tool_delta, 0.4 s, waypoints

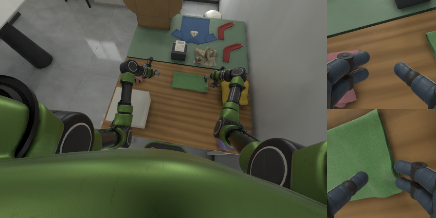R 332 806 512, -12 96 24, 88 22 -41, 32, tips 0 -25 145, 12 24 146, -12 24 146. L -73 707 557, 18 69 70, 88 20 -43, 30, tips 0 24 146, 12 -23 147, -12 -23 147. Base. Camera 871, 0 93 36, 100 0 0

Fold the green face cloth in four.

R513500521493489476499t500500500i500500500m500500500 L506445499506498479501t500500500i500499500m500500500 B500500500
